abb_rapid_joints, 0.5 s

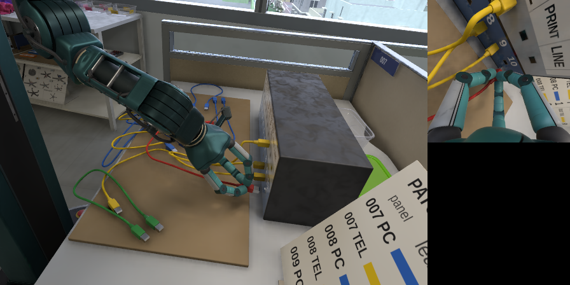R joints 30 12 71 41 -81 13, 538 -122 65, 73 -4 -69, 30 -89 36, 5, tips 0 -14 151, 3 2 149, -13 8 151. Torso joints 762. Base. Camera 474 -535 442, -2 82 -57, 100 7 7
MoveAbsJ [29.6,11.5,70.6,41.3,-81.1,12.8], vmax, fine, tool0;
g_MoveTo 5.3;
Set_thumb [0.0,-14.3,151.3];
Set_index [2.9,1.7,149.2];
Set_middle [-13.1,7.6,151.2];
Set_torso [762.3];
Set_base [0.0,0.0,0.0];

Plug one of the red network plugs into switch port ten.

MoveAbsJ [29.2,12.3,68.1,41.3,-79.6,12.2], vmax, fine, tool0;
g_MoveTo 0.0;
Set_thumb [-0.5,-8.1,148.4];
Set_index [3.9,2.7,149.7];
Set_middle [-7.1,0.1,147.2];
Set_base [0.1,0.0,0.0];
